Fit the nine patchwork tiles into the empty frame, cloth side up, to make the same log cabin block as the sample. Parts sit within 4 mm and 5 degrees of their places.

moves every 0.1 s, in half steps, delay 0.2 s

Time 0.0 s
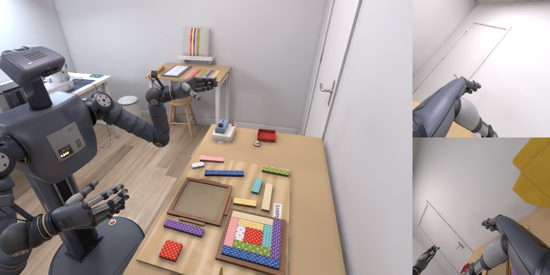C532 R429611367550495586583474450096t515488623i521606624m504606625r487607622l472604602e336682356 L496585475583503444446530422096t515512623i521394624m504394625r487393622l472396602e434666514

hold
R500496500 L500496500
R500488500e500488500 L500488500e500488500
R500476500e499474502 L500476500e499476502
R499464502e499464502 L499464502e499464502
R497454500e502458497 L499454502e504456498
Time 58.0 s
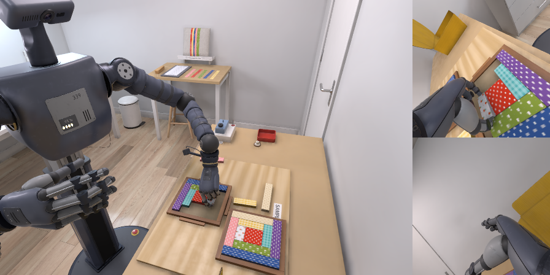C532 R444568333565495576572474436096t515488623i521606624m504606625r487607622l472604602e351639338 L498679421524597509530483594037t515489624i515419625m506455563r490458556l478458551e471615512

L498500499t501496500i500505500
Lt500499500i500500501
L498498499t500501500i500498500
L498496499t500503500i500497500
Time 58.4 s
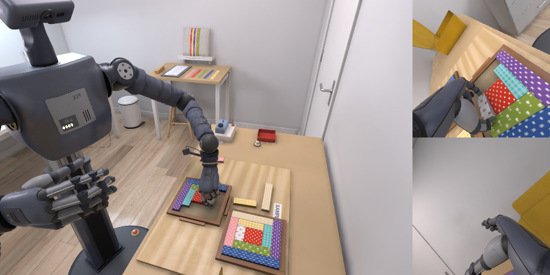C532 R445568333565495576572474436096t515488623i521606624m504606625r487607622l472604602e351639338 L498679421524597510530483594038t515490624i515419625m506455563r490458556l478458551e471615512

L500486497t500504500i500497499
L501478498t500505500i500495500m500501503r500501502l500501501
L506478502498500499500t500503500m500501507r501503503l501503503
L512482501497500498500t500501500m500502507r500501506l500501504
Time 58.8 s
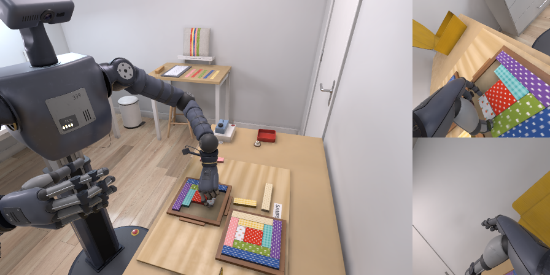C532 R445568333565495576572474436096t515488623i521606624m504606625r487607622l472604602e351639338 L498677421524597509530483594043t515493624i515415625m506455563r490458556l478458551e471614512

L528484498491498496500m500501507l501501503
L546488498487496493500m500500505r500500503l501500505
L564496500486496492500r500500502
L578502497484496491500r500500502l500500504
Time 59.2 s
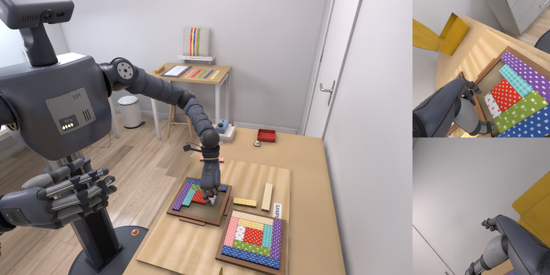C532 R444568333565495576572474436096t515488623i521606624m504606625r487607622l472604602e351639338 L502673420526596505529487595045t515495624i515412625m506457571r490460562l478460555e472612513

L582508495484496491500m500500501r500500502l500500502
L580512496485496489500r500500502
L571512497485496489500r500500502
L558512498487494491500
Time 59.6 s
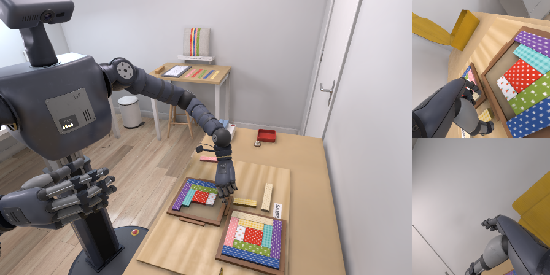C532 R445568333565495576572474436096t515488623i521606624m504606625r487607622l472604602e351639338 L519674419532595495525496597045t515495624i515412625m506457574r490460564l479461559e472614510

L540510499490496493500
L524506500494498495500
L510504500
hold
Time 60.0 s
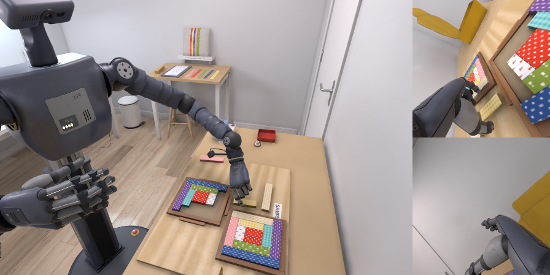C532 R445568333565495576572474436096t515488623i521606624m504606625r487607622l472604602e351639338 L530676419538592488522503597045t515495624i515412625m506457574r490460566l479461559e472616507

hold
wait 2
L500502500t500495500i500505500
L498506499
L498508499t500495500i500505500
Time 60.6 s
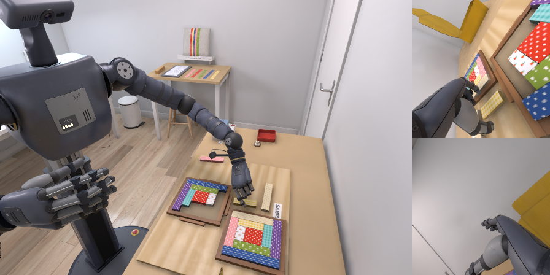C532 R445568333565495576572474436096t515488623i521606624m504606625r487607622l472604602e351639338 L531676419538592488522504597044t515494624i515413625m506457574r490460566l479461559e472616507

L500508500t500496500i500505500
L500506500t500496500i500505500
L498506499i500505500
L498506499t500496500i500505500
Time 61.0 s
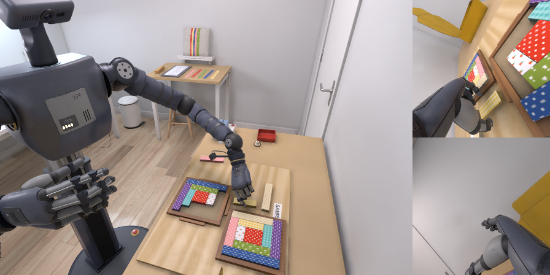C532 R445568333565495576572474436096t515488623i521606624m504606625r487607622l472604602e351639338 L531678418538592488522504597035t515488624i515420625m506457574r490460566l479461559e472617506

L500506500500502500500i500505500
L500508500t500496500i500505500
L500508500t500496500i500505500
L498512499t500496500i500505500
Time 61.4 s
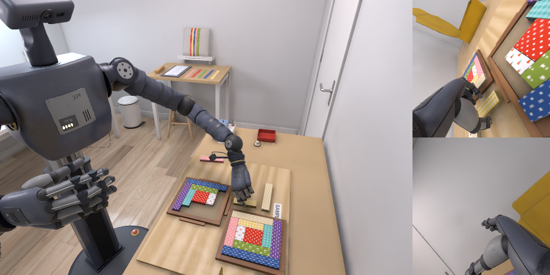C532 R444568333565495576572474436096t515488623i521606624m504606625r487607622l472604602e351639338 L531680418538592488523504597028t515484624i515426625m506457574r490460566l479461559e472618506

L500514500t500496500i500505500
L500510500t500496500i500505500
Lt500496500i500505500
Lt500496500i500505500
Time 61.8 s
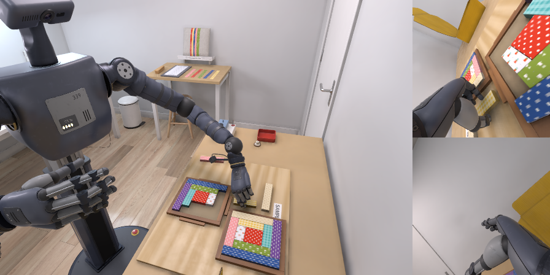C532 R445568333565495576572474436096t515488623i521606624m504606625r487607622l472604602e351639338 L531682418538592487523504597020t515479624i515432625m506457574r490460566l479461559e471619505

Lt500496500i500505500
Lt499500500i500501500
L500498500t500496499i501505498m500500499r500500499
L500492500t500491498i501509497m500500497r500500497l500500497
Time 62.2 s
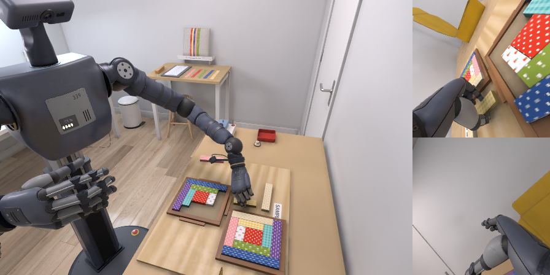C532 R444568333565495576572474436096t515488623i521606624m504606625r487607622l472604602e351639338 L531682418538592487523504597016t515477625i515435626m506457574r490460566l479461559e471619505

L500484500t501491498l501500497
L493470500503500500500t501491498m500500497r500500497
L482458497506500499500m500500497r500500497l501499498
L461456492510502497500m500500497l500500498
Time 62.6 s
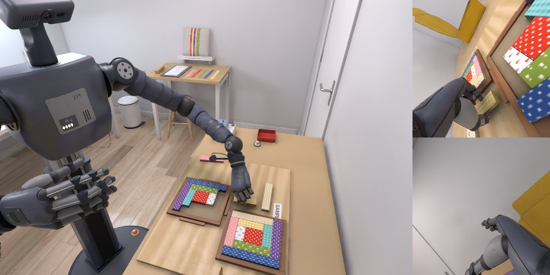C532 R445568333565495576572474436096t515488623i521606624m504606625r487607622l472604602e351639338 L530679418538592488523503597015t515476624i515436625m506457571r490460563l479461557e472617506

L439466488515504496500m500500497r500500497l500500498
L413478484518506496500m500500497r500500497l500500498
L395490481520506497500
L391502480521504495500m500500497r500499498l500499498
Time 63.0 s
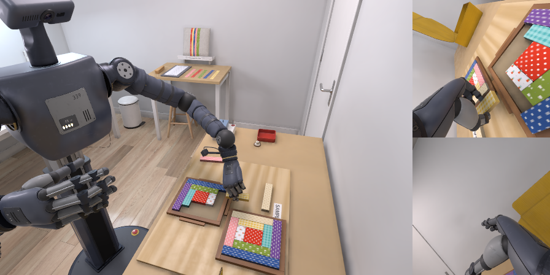C532 R445568333565495576572474436096t515488623i521606624m504606625r487607622l472604602e351639338 L518671416541591496526492596015t515476624i515436625m507456567r490460560l479460554e472614510

L394510480521504495500
L404516483518504496500
L420516484516504495500m500499498r500499499l500499498
L444512489512504497500
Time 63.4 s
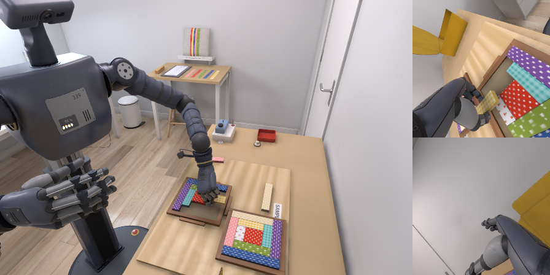C532 R444568333565495576572474436096t515488623i521606624m504606625r487607622l472604602e351639338 L495673413544589508528477593015t515476624i515436625m507456564r490459558l478459552e470619508

L466508495508502499500
L486504499r499499499
L496502499
hold
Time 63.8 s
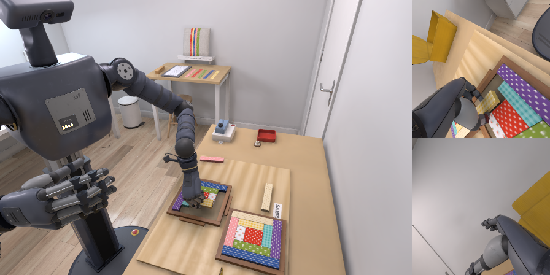C532 R444568333565495576572474436096t515488623i521606624m504606625r487607622l472604602e351639338 L487674412546588513529471591015t515476624i515436625m507455563r490458557l478458551e468622505

hold
hold
L501510498502500501500
L501522496504498501500
L500522497
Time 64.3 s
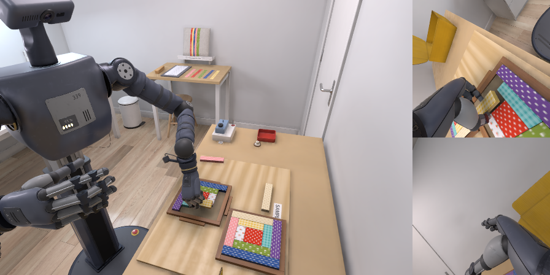C532 R444568333565495576572474436096t515488623i521606624m504606625r487607622l472604602e351639338 L487675411546588514529470591015t515476624i515436625m507455563r490458556l478458551e468622504

L498516499
L496510505
L496504509
hold
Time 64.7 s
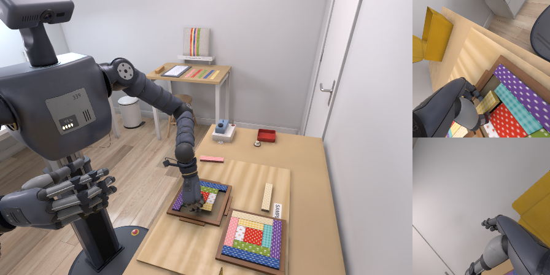C532 R445568333565495576572474436096t515488623i521606624m504606625r487607622l472604602e351639338 L487679411546587516528469591015t515476624i515436625m507455563r490458556l478458551e467624503

hold
hold
L498500499t500496499i500504499
Lt500499500i500500501
Lt500501500i500498500
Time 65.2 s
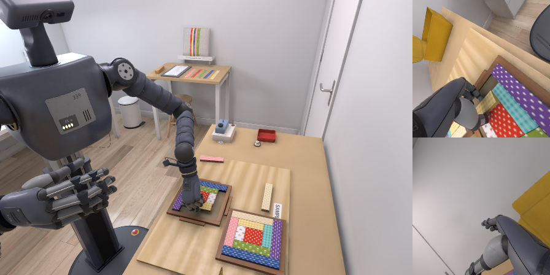C532 R445568333565495576572474436096t515488623i521606624m504606625r487607622l472604602e351639338 L487679412546587515528469591015t515476624i515436625m507455563r490458556l478458551e467624504

L498496499t500503500i500497500
L500486497t500504500i500497499
L501474498t500507500i500491500m500501503r500501502l500501501
L500462503500496503500t500504500m500501506r501503503l501502505
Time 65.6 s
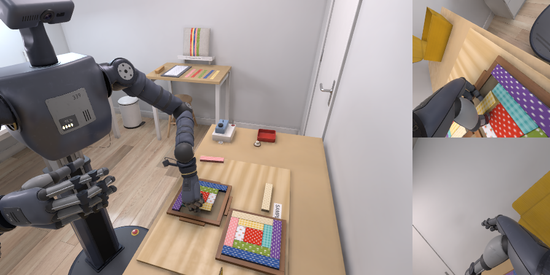C532 R445568333565495576572474436096t515488623i521606624m504606625r487607622l472604602e351639338 L486679412546588516529469591019t515478624i515433625m507455563r490458556l478458551e468623504

L501456506500490503500r500501506l500501504
L504460508499480504500i500497500m500500506l501502504
L505468514498472506500m500500506r500501503l500501504
L508476520499468509500r500500502l501501504
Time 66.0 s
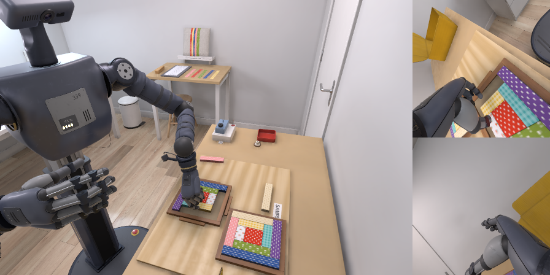C532 R445568333565495576572474436096t515488623i521606624m504606625r487607622l472604602e351639338 L487671413544588518524470592027t515483624i515425625m507457568r490460561l478460555e469622504

L508486526499464509500r500500502
L507494527497464508500r500500502
L507498527497464508500r500500502l500500501
L509498529497464508500r500500502
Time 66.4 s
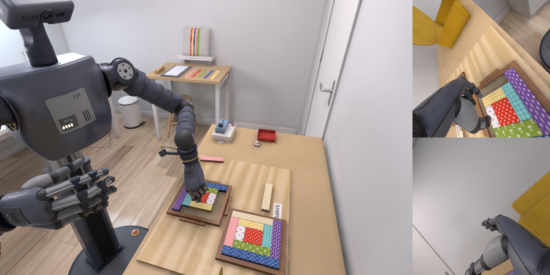C532 R445568333565495576572474436096t515488623i521606624m504606625r487607622l472604602e351639338 L488666417533591526502472596028t515483624i515424625m507457574r490460564l479461559e468621507

L509500529495462506500
L509500529495462506500
L506500529495464506500
L506500529494464505500
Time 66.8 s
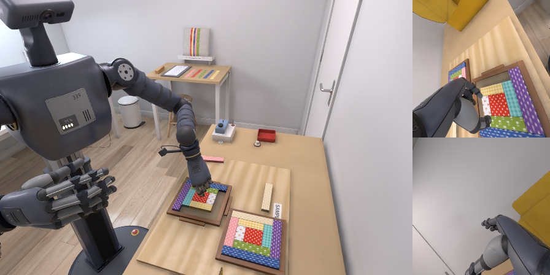C532 R445568333565495576572474436096t515488623i521606624m504606625r487607622l472604602e351639338 L489666424519593530477475594028t515483624i515424625m507457574r490460566l478461560e465621511

L508500530494464505500
L508498530494464505500
L508498530494464505500
L508500530492464504500
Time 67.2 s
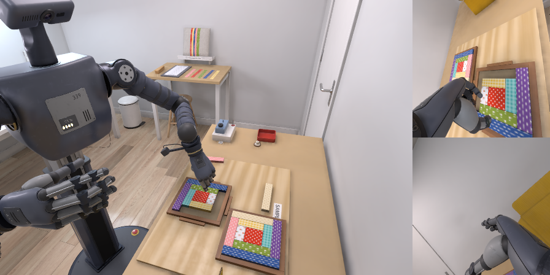C532 R444568333565495576572474436096t515488623i521606624m504606625r487607622l472604602e351639338 L490666430507595529453477585028t515483624i515424625m507457574r490460566l478461560e462620516

L508500530492464504500
L508500530492466504500
L507500532493466503500
L505500531493464503500
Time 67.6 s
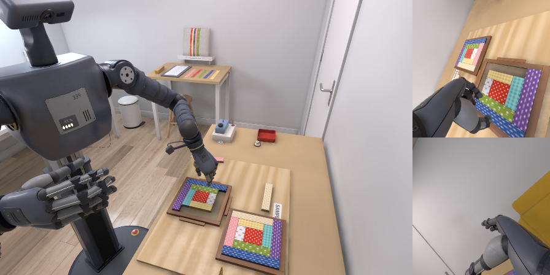C532 R444568333565495576572474436096t515488623i521606624m504606625r487607622l472604602e351639338 L492666437496597524432480571028t515483624i515424625m507457574r490460566l478461560e459619522

L505500531492464501500
L507500532492464501500
L507500532492464501500
L507500532493464500500
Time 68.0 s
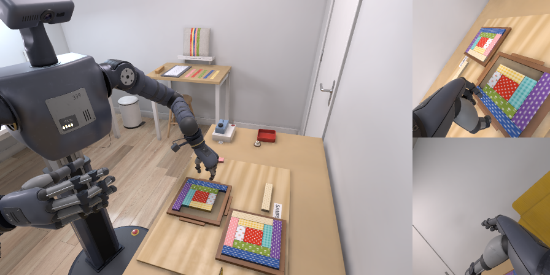C532 R445568333565495576572474436096t515488623i521606624m504606625r487607622l472604602e351639338 L493666443489598515416482551028t515483624i515424625m507457574r490460566l478461560e454617527

L504500532493466500500
L504500532491466499500
L505500531491464499500
L505500531491464499500
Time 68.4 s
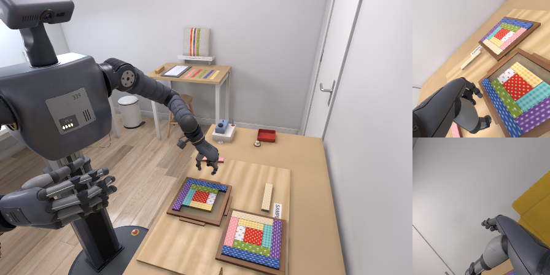C532 R445568333565495576572474436096t515488623i521606624m504606625r487607622l472604602e351639338 L494666450486599506405485528028t515483624i515424625m507457574r490460566l478461560e449617531

L505500531492464497500
L502500531494466495500
L502500531494466495500
L502500531492464497500e471508506
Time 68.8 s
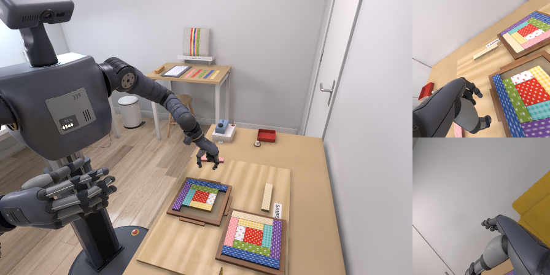C532 R445568333565495576572474436096t515488623i521606624m504606625r487607622l472604602e351639338 L495666456487599495401488503028t515483624i515424625m507457574r490460566l478461560e442618533

L502500531494464495500
L502502531494466495500
L503502530495466494500
L502500531495464494500
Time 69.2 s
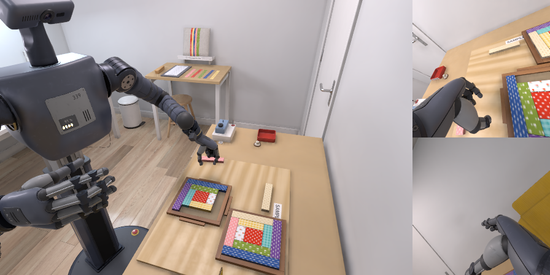C532 R445568333565495576572474436096t515488623i521606624m504606625r487607622l472604602e351639338 L496666463493599487403490477028t515483624i515424625m507457574r490460566l478461560e435621534

L502500531495464494500
L503500530496466492500
L502500528496466492500
L501500530496466492500e475516490
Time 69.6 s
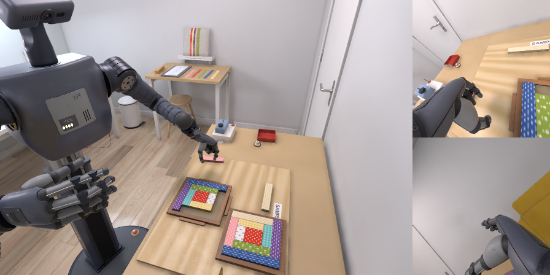C532 R444568333565495576572474436096t515488623i521606624m504606625r487607622l472604602e351639338 L497666469502598482412493452028t515483624i515423625m507457574r490460566l478461560e427625533

L502502528496466492500e478516489
L502500528496466492500e479518485
L502500528497464490500e480520480
L502500528499466492500
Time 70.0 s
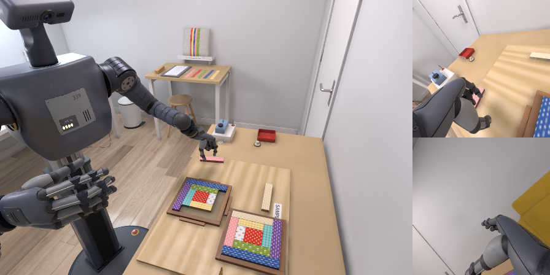C532 R444568333565495576572474436096t515488623i521606624m504606625r487607622l472604602e351639338 L498666475513597480427496432028t515483624i515423625m507457574r490460566l478461560e422629530

L503502527499466492500
L503506527500466490500
L501514526500466490500
L500522527501466491500e488520476
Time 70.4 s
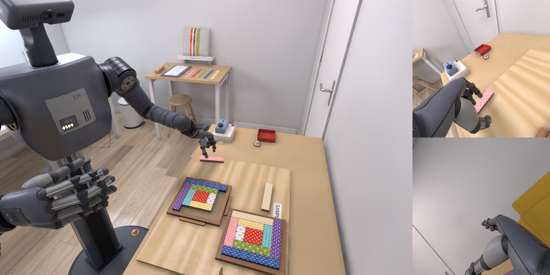C532 R444568333565495576572474436096t515488623i521606624m504606625r487607622l472604602e351639338 L499666482525595483447499415028t515483624i515423625m507457574r490460566l478461560e418633525

L501528526501466491500e492518474
L502532521500468493500
L502534518500472493500
L501526513502480494500
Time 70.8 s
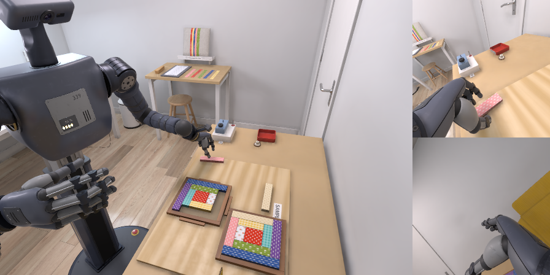C532 R444568333565495576572474436096t515488623i521606624m504606625r487607622l472604602e351639338 L499671488534594491470502404028t515483624i515423625m507457574r490460566l478461560e415637520

L500518507502488497500
L499510504501494498500
hold
hold
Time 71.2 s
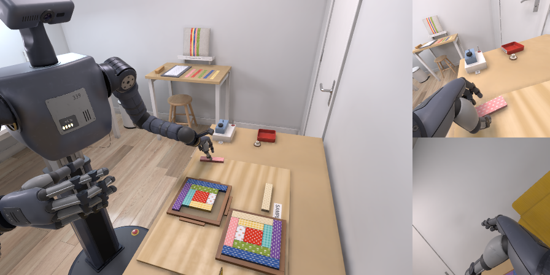C532 R444568333565495576572474436096t515488623i521606624m504606625r487607622l472604602e351639338 L500677490538592497484503401028t515483624i515423625m507457574r490460566l478461560e414640516

hold
L500512500500498500500t500495500i500505500
L500524500
L500526500i500505500
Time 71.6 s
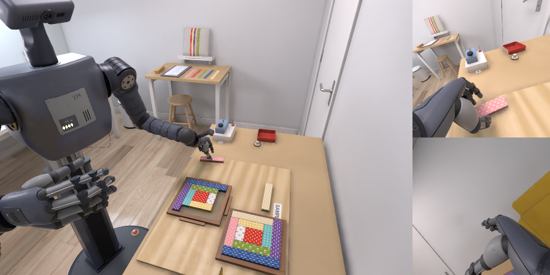C532 R444568333565495576572474436096t515488623i521606624m504606625r487607622l472604602e351639338 L500678491539592497485504401027t515482624i515424625m507457574r490460566l478461560e414640516

L499520502t500496500i500505500
L498510499i500505500
Lt500497500i500505500
L500500500t500497500i500505500
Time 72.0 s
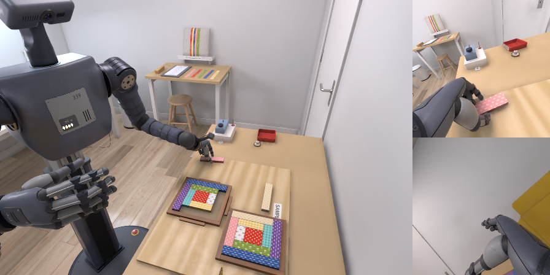C532 R445568333565495576572474436096t515488623i521606624m504606625r487607622l472604602e351639338 L500682491539592497485504401018t515477624i515431625m507457574r490460566l478461560e413641515

Lt500496500i500505500
L500494500t500499500i500502499e505496506
L500484500t501495499i501506498m499500499r500499498l500499499
L501468498500504500500t501492498i501508497m500500497r500500497l501500497
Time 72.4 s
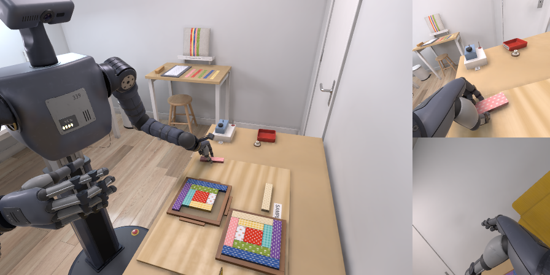C532 R444568333565495576572474436096t515488623i521606624m504606625r487607622l472604602e351639338 L500681490539592497485504401016t515476624i515434626m507457574r490460566l478461560e413640515

L500454493500508500500l501499497
L501454481499518502500t501491498i501508498m500500497r500500497
L504460471497528500500m500500497r500500497l501499498
L505466459498534499500m500500497l500500498e515482528
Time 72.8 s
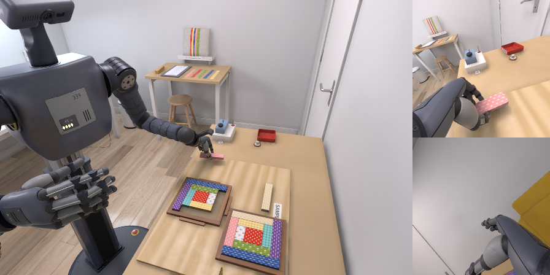C532 R444568333565495576572474436096t515488623i521606624m504606625r487607622l472604602e351639338 L500673488538592494478503403015t515475624i515435625m507456571r490460563l479460557e414639517

L506472450500536500500m500500497r500500497l500500498
L506482447499538502500
L507488446497538500500m500500497r500499497l500499498
L507494446498538499500
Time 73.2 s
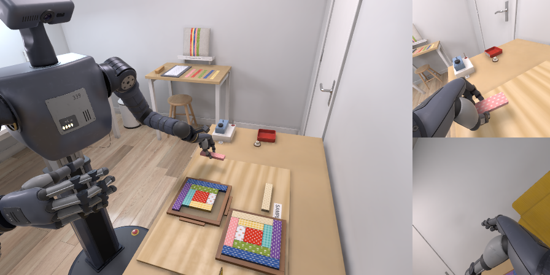C532 R445568333565495576572474436096t515488623i521606624m504606625r487607622l472604602e351639338 L501667478535592484453502412014t515475624i515435625m507456567r490460560l479460554e418636522

L507498446498538499500m500500497r500499498l500499498e524486515
L507498446499538502500e528484515
L507500446499538502500e528486513
L509500447497536500500t500492498m500499499r500499499l500499499e527488510
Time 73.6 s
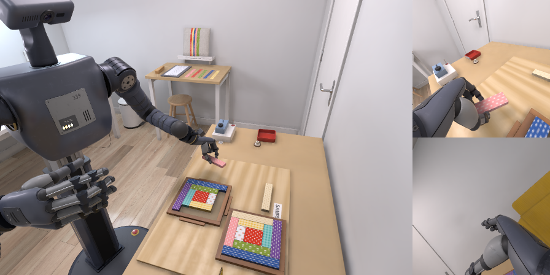C532 R444568333565495576572474436096t515488623i521606624m504606625r487607622l472604602e351639338 L502666466528592474430502429014t515475624i515435625m507456564r490459557l478459552e423633525

L507500446497536500500
L507498446499538502500
L507498446499538502500r499499499
L507498446499538502500
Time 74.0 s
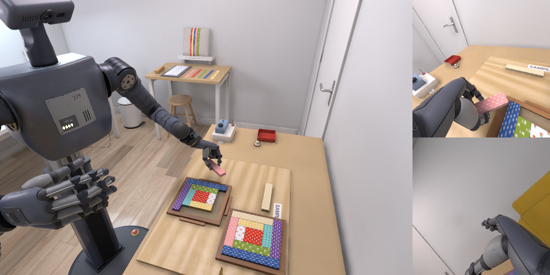C532 R444568333565495576572474436096t515488623i521606624m504606625r487607622l472604602e351639338 L503666453519592467413500451015t515475624i515435625m507455563r490458556l478458551e429631526

L507500446499538502500
L508500444500538500500e543484499
L508500444498536499500e545484496
L508502444497536500500e543488492
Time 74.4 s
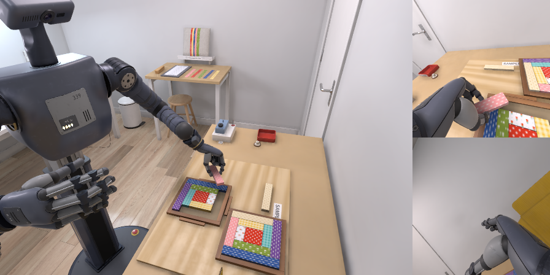C532 R444568333565495576572474436096t515488623i521606624m504606625r487607622l472604602e351639338 L504666441508592463403500478015t515475624i515435625m507455563r490457556l478458551e438628525

L508508444499538502500
L508514444499538502500
L509522447499536502500
L508524451500534500500
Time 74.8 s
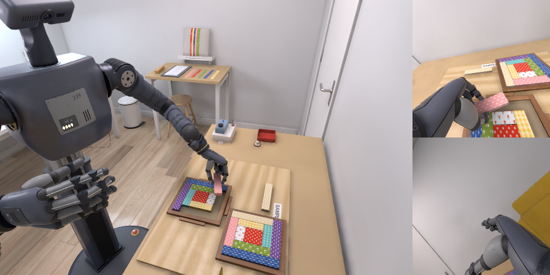C532 R445568333565495576572474436096t515488623i521606624m504606625r487607622l472604602e351639338 L506668429497592461400499506015t515475624i515435625m507455563r490457556l478458551e447626522

L505524459500532500500
L503520472499522502500
L502512484500512500500
L500506493500506500500
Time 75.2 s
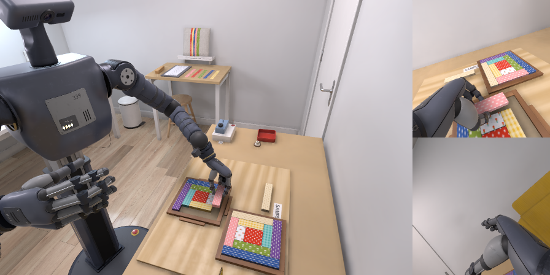C532 R445568333565495576572474436096t515488623i521606624m504606625r487607622l472604602e351639338 L507674420487592463404498528015t515475624i515435625m507455563r490457556l478458551e454626518

hold
hold
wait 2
L500510500
L500518500500498503500
